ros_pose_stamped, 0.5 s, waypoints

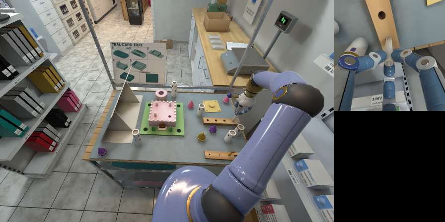R 548 -264 129, 0 -1 -100, 70 -71 0, 8, tips 0 -13 146, 10 6 146, -9 5 146. Base. Camera 17 153 758, 64 2 -77, 3 -100 0
pose: {position: {x: 0.5477, y: -0.2638, z: 0.1294}, orientation: {x: 0.926, y: 0.378, z: -0.001, w: 0.003}}
gripper: {position: 0.0077}
thumb: {thumb_x: 0.0000, thumb_y: -0.0131, thumb_z: 0.1458}
index: {index_x: 0.0101, index_y: 0.0058, index_z: 0.1463}
middle: {middle_x: -0.0094, middle_y: 0.0051, middle_z: 0.1461}
base: {forward: 0.0000, left: 0.0000, turn_left: 0.000}

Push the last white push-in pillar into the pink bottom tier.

pose: {position: {x: 0.5457, y: -0.1991, z: 0.1764}, orientation: {x: 0.883, y: 0.469, z: -0.003, w: 0.003}}
gripper: {position: 0.0000}
thumb: {thumb_x: 0.0000, thumb_y: 0.0028, thumb_z: 0.1367}
index: {index_x: -0.0099, index_y: -0.0062, index_z: 0.1322}
middle: {middle_x: 0.0106, middle_y: -0.0058, middle_z: 0.1324}
